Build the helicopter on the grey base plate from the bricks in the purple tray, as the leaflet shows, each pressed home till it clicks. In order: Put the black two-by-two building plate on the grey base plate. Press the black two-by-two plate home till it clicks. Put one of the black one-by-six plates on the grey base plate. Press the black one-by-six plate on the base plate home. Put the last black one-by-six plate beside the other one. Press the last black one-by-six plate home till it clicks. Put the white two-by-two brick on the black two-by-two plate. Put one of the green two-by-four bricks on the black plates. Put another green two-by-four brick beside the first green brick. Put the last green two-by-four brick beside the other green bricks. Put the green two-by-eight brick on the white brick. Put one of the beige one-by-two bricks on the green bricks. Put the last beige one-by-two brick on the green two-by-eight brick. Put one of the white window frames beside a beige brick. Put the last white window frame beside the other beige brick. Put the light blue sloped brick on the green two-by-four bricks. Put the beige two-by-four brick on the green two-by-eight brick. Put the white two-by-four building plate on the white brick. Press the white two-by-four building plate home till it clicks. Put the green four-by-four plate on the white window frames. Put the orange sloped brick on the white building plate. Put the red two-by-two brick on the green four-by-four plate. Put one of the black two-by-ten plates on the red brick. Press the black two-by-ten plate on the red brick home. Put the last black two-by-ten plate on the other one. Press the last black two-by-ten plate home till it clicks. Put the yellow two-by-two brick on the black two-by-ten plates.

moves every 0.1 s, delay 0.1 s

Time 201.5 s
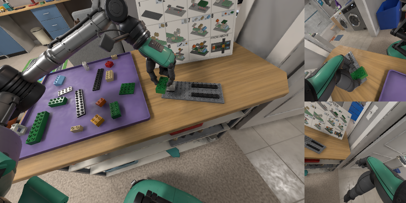C552 R592516253500600500535500594096t515488623i521606624m504606625r487607622l472604602e622524178 L504565316500600499405500530014t515473624i515434625m507455563r490458556l478458551e406539293

L552502508500495499500
L550503507500495499500
L543507506501496499500
L532513505501497499500e524501506
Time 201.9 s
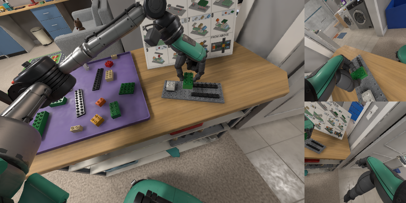C552 R592516253500600500535500594096t515488623i521606624m504606625r487607622l472604602e621524178 L528566319500600499403500523014t515473624i515434625m507455563r490458556l478458551e429541302

L519517503501498499500
L507516502
L501511500
L499505500
